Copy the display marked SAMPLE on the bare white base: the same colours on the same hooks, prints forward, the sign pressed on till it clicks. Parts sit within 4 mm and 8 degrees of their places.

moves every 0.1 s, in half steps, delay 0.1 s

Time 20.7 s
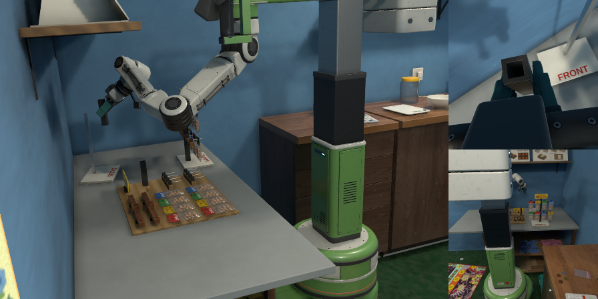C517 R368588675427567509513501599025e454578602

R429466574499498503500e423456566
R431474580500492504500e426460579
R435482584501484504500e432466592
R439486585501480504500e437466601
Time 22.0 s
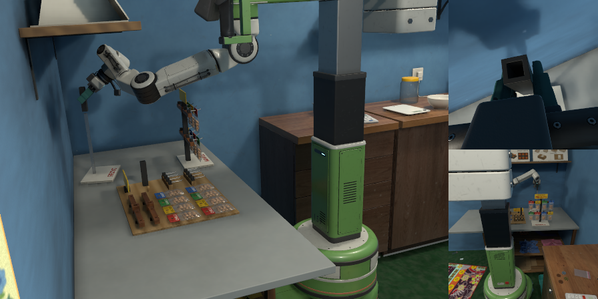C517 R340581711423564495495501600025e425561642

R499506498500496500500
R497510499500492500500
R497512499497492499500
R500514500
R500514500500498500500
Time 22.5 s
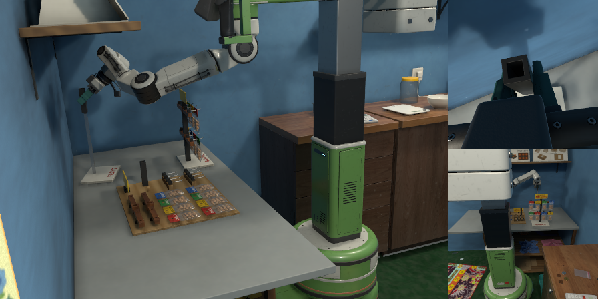C517 R339583711424564492491502600025e425562644

R500514500
R500516500
hold
hold
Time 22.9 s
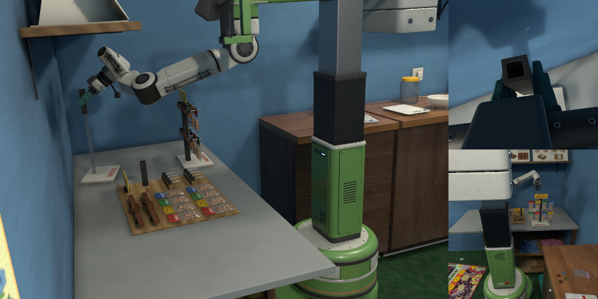C517 R339584711423564491490501599025e425562644

R500502500
R500490500e496486500
R500488500
R500490500
hold
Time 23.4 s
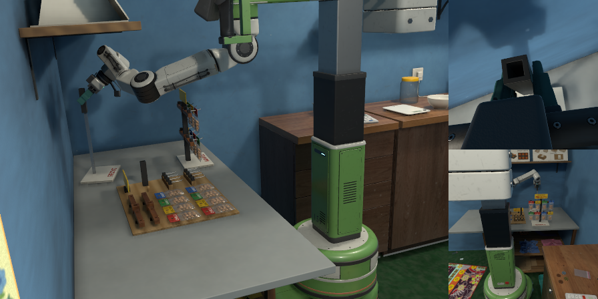C517 R339582711424564491490502599025e424561644

hold
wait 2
R497504503
R493510505
R495514504498500501500
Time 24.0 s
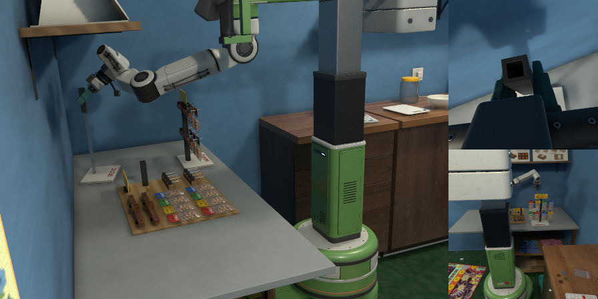C517 R339583711424564491490502599025e424561644

R498516501
R500514500
hold
hold
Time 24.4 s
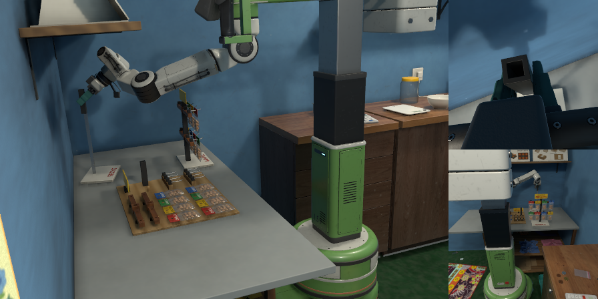C517 R338584711423563491490503599025e424561645

R499500498
R499490498
R500486500
hold
R500496500
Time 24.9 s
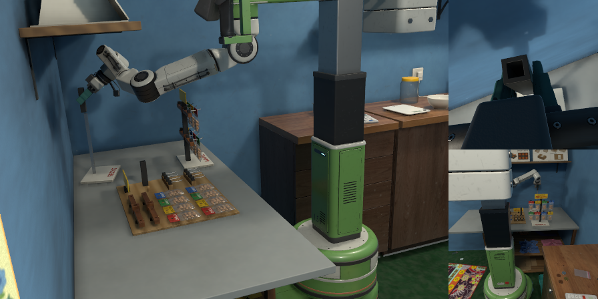C517 R338582711424564491490503599025e424560645

hold
hold
hold
R504498500502506499500
R509496501501510497500
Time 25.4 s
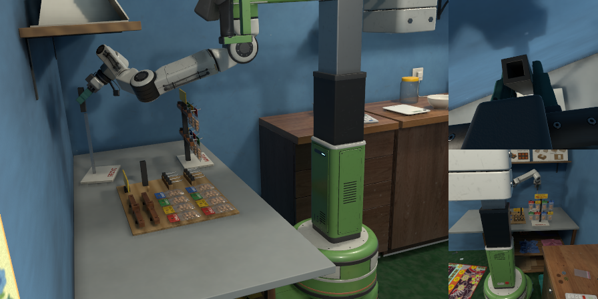C517 R338582711424564491491503600025e424560645

R510498498501510497500
R507500501501508497500
hold
R503500501
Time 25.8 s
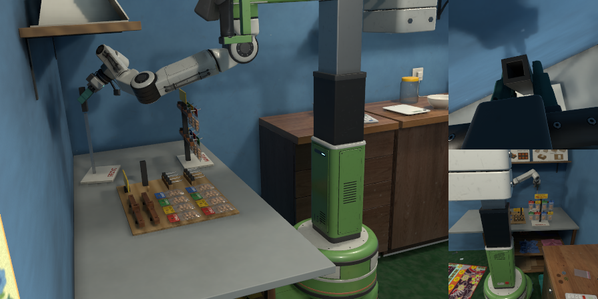C517 R340582711425566497497502600025e425561642

hold
hold
R499504498498494501500
R499508498498490501500
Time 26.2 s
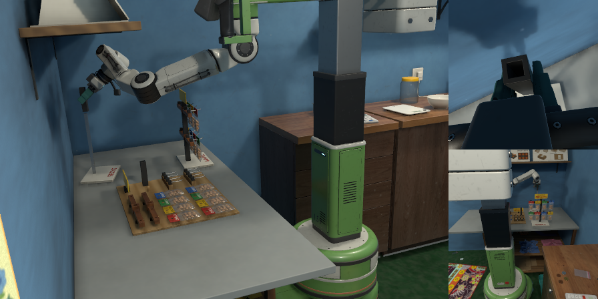C517 R340582711425566496497502600025e425561642

R498510501498490501500
R500512500
R500514500
R500514500
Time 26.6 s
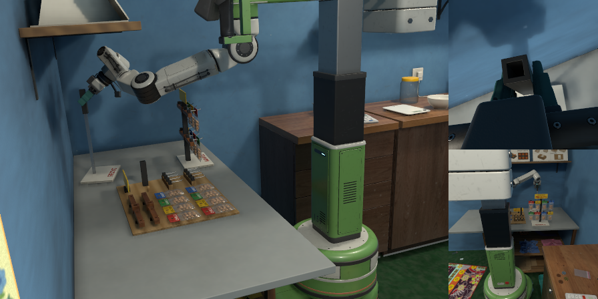C517 R340584711424565491491503600025e425562645

R502514499
R502504499500498500500
hold
hold
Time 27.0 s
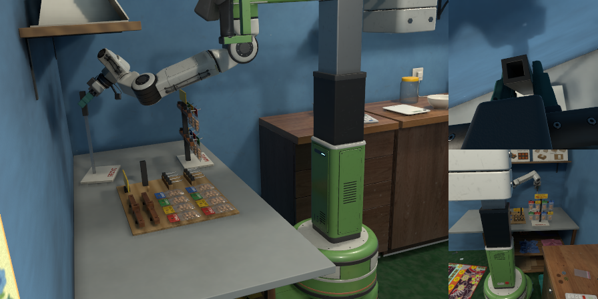C517 R339586711424565491490503600025e425563645

R502520499e501502497
R502542499
R502566499
R502580499499500498500
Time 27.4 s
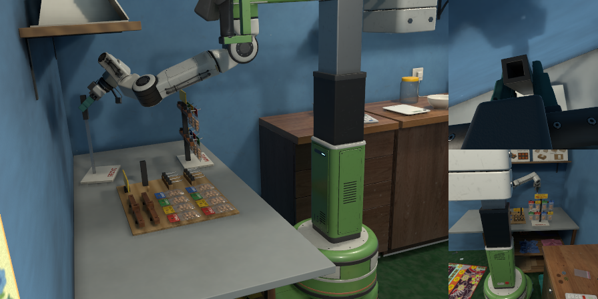C517 R339592711424565491491502600025e426564645

R502586499
R502586499e516534507
R502588499e516532507
R502588499e516534509
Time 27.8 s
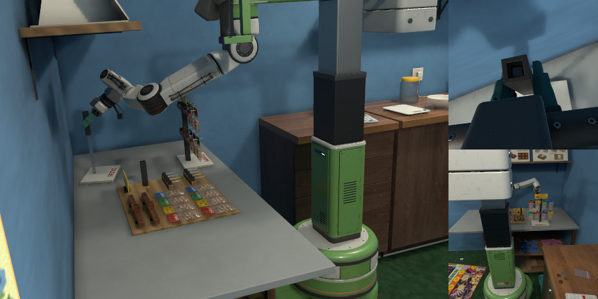C517 R339610711424565491491503600025e429573646

R502588499e516534513
R501586497e517532515
R501586497e516528517
R501588497
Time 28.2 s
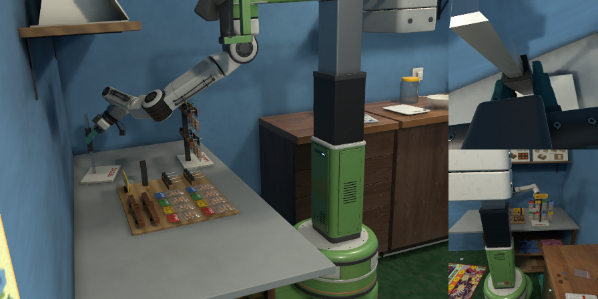C517 R339629711425565491491502600025e432579648

R502586499
R501582497
R501568497
R501550497
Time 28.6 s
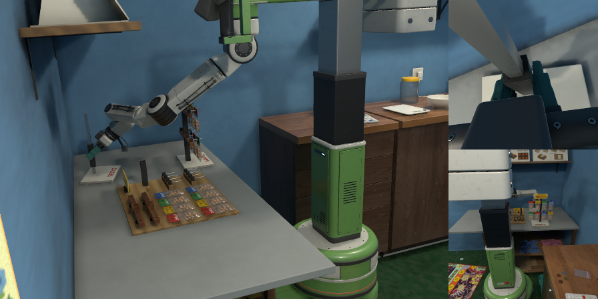C517 R339647711425565491491502600025e436585654

R501536497
R501526497
R501514497
hold
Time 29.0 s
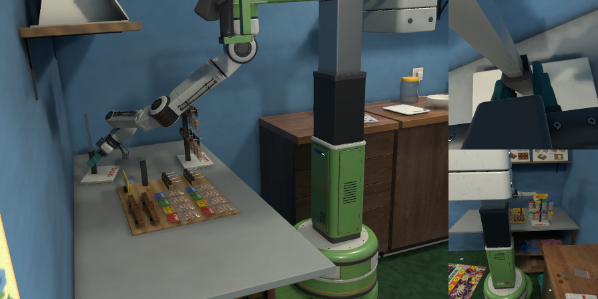C517 R339653711424565491491502600025e437587657

hold
R501506497499500498517
hold
hold
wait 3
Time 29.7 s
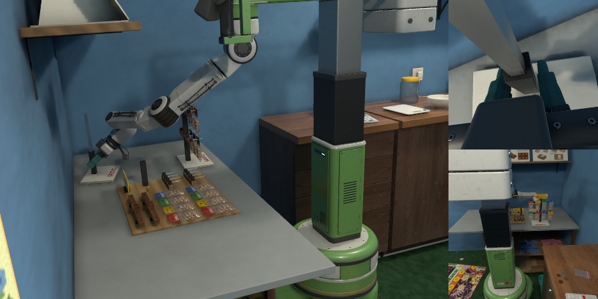C517 R339654711425565491491503600041e437587657

hold
hold
R509492501e499498492
R525478503e503502475
R543472506500496500500e511512468
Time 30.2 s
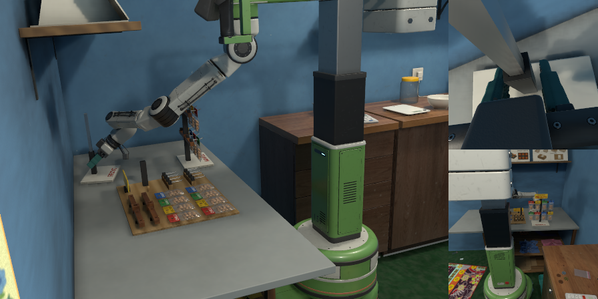C517 R340654711425565491491503600042e437587657

R564474509502490495500e515520472
R582480506503484490500e521524478
R599482499503478486500e525526481
R603486482505474485500e530528473
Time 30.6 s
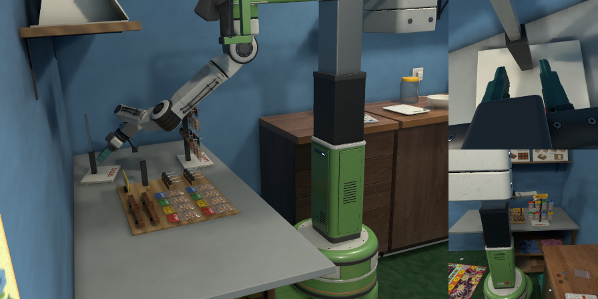C517 R353648712428568488485502599042e440591650

R596484455505476485500e535530458
R579482429503480486500e539526441
R559482411502484488500e541520430
R540482400501490491500e542512423
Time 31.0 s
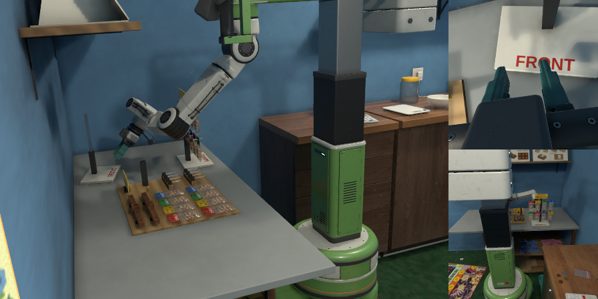C517 R373644704438575479469501595042e448597641

R528484394500494494500e545508419
R526486393500496496500e549504418
R530488393500496496500e554502420
R535490393e559498422
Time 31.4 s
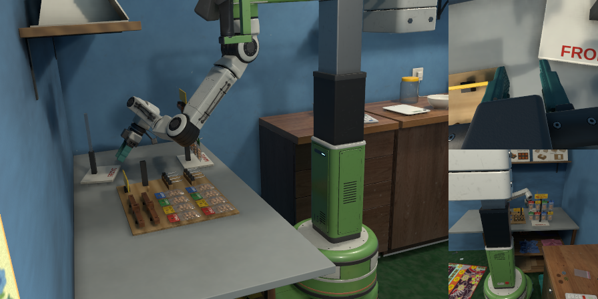C517 R380641682442578477465501594042e458599624

R540494396499498496500e566496422
R546498400e571492424
R551500402e577488428
R556502404501498497500e584484430
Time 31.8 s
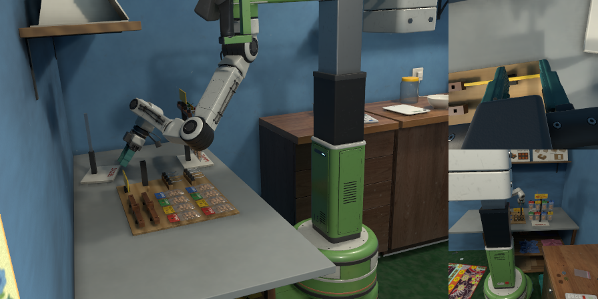C517 R389640661444579476464502593042e472598607

R562506408501500497500e587480433
R566510413e590474436
R569512419
R571512420502502499500
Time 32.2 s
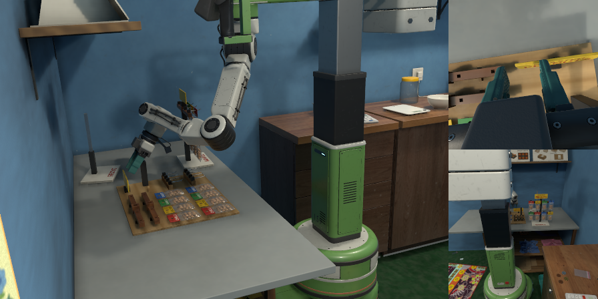C517 R402641641445580477464502593042e491594593

R574512421
R574512421
R572514421501502497500e595442462
R568516423e587436465
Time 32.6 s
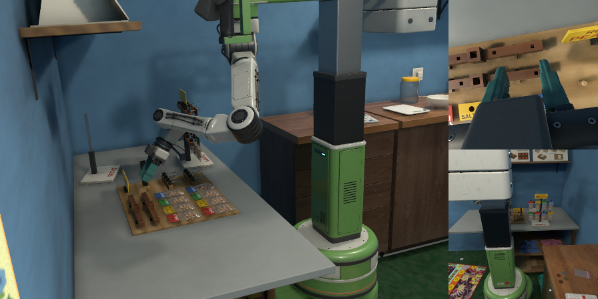C517 R417644624445580478465502594042e513585583

R564516424502502499500
R545520441
R517526461
R497524482
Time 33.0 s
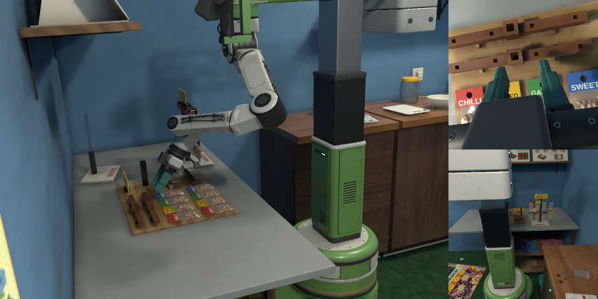C517 R430647609445581479466501594042e529574577

R494512491
hold
R500500500
hold
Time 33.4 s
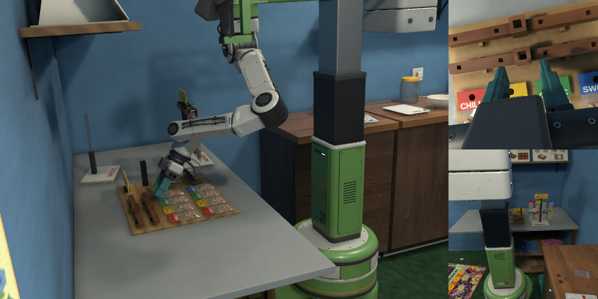C517 R430651606445581480466501594042e529574577

R497506499500500500496
R491516495
R485524495500502500500
R483528494
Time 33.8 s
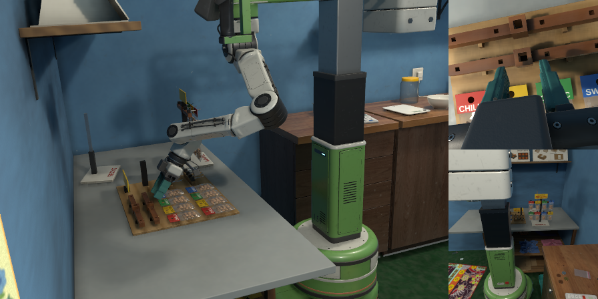C517 R429653605445581480466501594042e529575578

R483528494
R484524493
R490514496
hold
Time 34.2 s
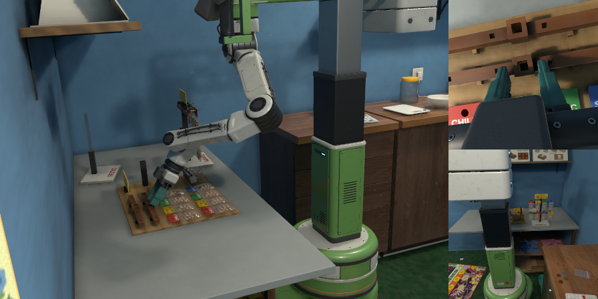C517 R425659604445581480467501594038e525577579

R498500501
hold
hold
R500500500500500500480
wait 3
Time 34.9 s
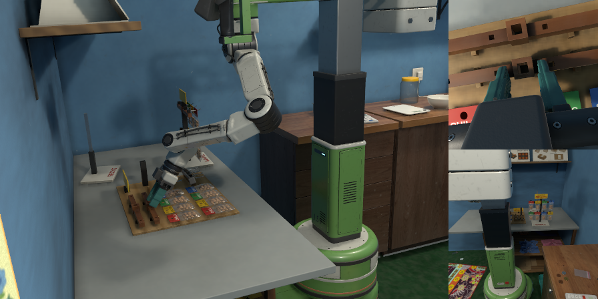C517 R425659604445581480467501594034e524578579

hold
hold
R501488502
R499468503500500500491
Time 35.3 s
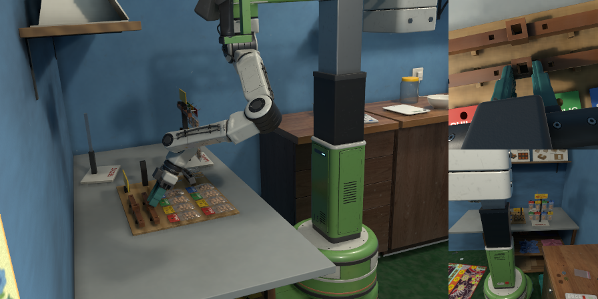C517 R425659604445581480467501594025e524578579

R491448516
R477438539500502500500e470490490
R465434557500504500500e450500494
R459432568500504500500e436506498
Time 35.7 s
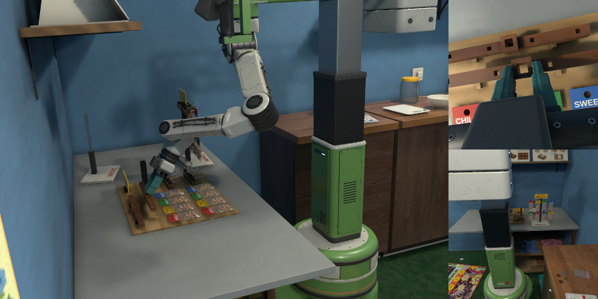C517 R421648610445581481468501595025e522575577

R456430572498504501500
R454428573498504501500
R454428573500504500500
R454430574500504500500e407504516
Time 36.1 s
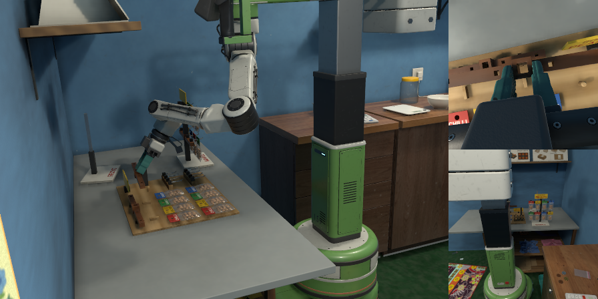C517 R412633625444581482471501596025e507577577

R453432575501504502500e401500521
R451434576501504502500e396498527
R448436575500504500500e394494532
R446438576500506500500e394488541
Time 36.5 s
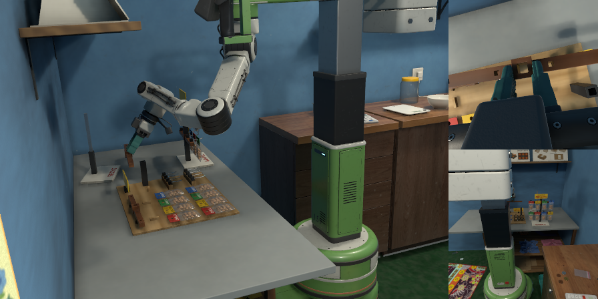C517 R402618641444581484474501596025e486578582

R444440576e395482544
R444442576500504500500e397478550
R443446579500506500500e403474554
R441448580499506503500e407468559
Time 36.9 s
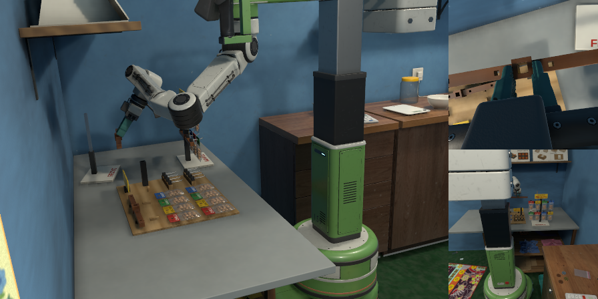C517 R390606657444581486477501597025e463574591

R439448579499506503500
R439450579
R437454579500504500500
R435458580500506500500e433460570
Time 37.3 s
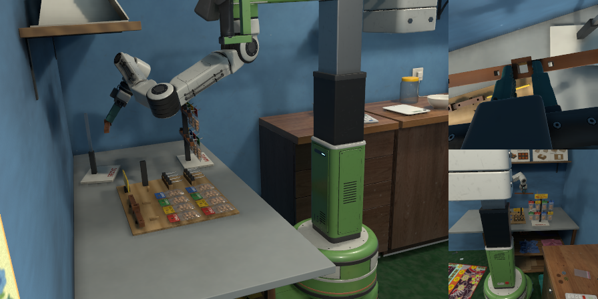C517 R377595674443581487480501598025e444567605

R433462581501508502500e440458571
R431466581501508502500e448466575
R432472583501510502500e453466577
R430478584501510502500
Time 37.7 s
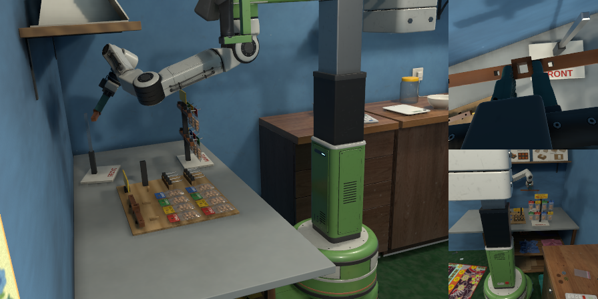C517 R362587692442581490485501599025e431559621

R429484580501512502500
R432490577501512502500
R447500560501510502500
R467516537
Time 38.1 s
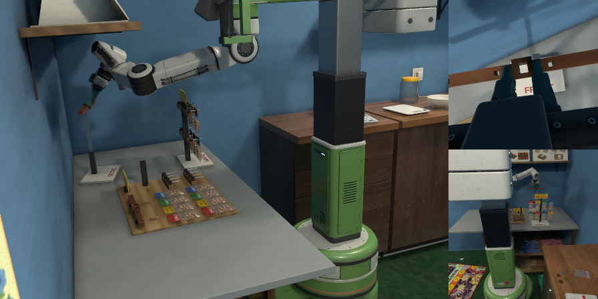C517 R348585709442581495493501600025e423553639

R484518513
R494510502
R499502498500502500500
hold
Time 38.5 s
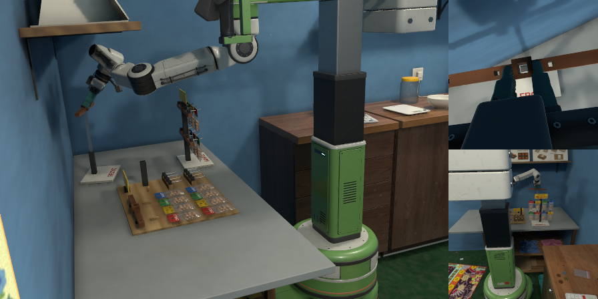C517 R344587712441581496495501600025e422554645

hold
R497508499501500502500
R497514499501500504500
R497518499e503506492
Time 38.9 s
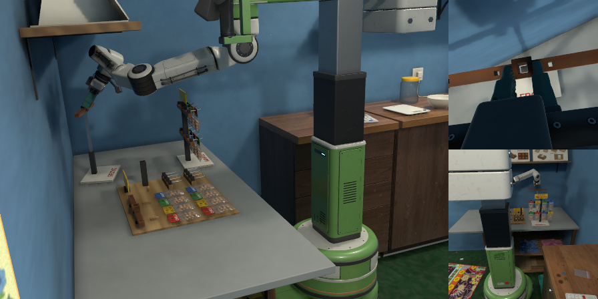C517 R344589712441581497496500600025e422554644

R500516500
R500510500
hold
hold
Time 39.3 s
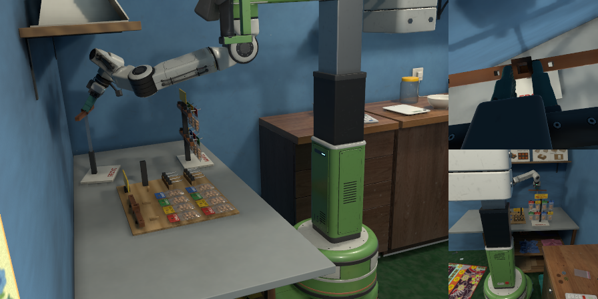C517 R344592712440580497496500600025e423555643

hold
R499520498
R499544498
R497570499
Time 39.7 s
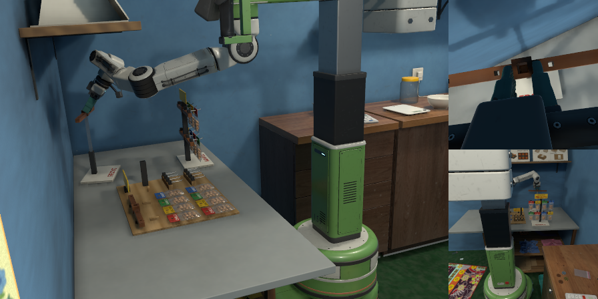C517 R344594712440580497496500600025e423556643

R498582501
R497588499e513538506
R497588499e513534506
R497588499
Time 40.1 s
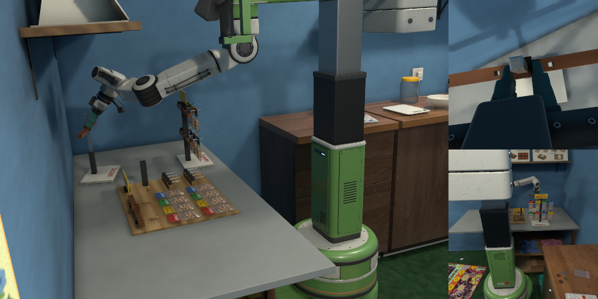C517 R344612712440580497496500600025e426565644

R497588499
R497572499
R497552497
R497536497
